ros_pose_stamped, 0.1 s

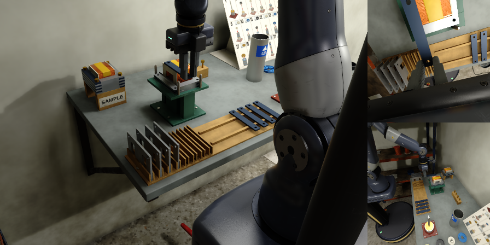R 479 -46 176, 3 0 -100, 0 -100 0, 18. Base. Camera -153 405 566, 67 -47 -58, -56 -83 1
pose: {position: {x: 0.4788, y: -0.0465, z: 0.1765}, orientation: {x: 1.000, y: 0.000, z: 0.013, w: 0.002}}
gripper: {position: 0.0182}
base: {forward: 0.0000, left: 0.0000, turn_left: 0.000}

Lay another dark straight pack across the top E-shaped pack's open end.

pose: {position: {x: 0.5168, y: -0.0358, z: 0.1638}, orientation: {x: 1.000, y: -0.001, z: 0.018, w: 0.002}}
gripper: {position: 0.0000}
base: {forward: 0.0000, left: -0.0001, turn_left: 0.000}
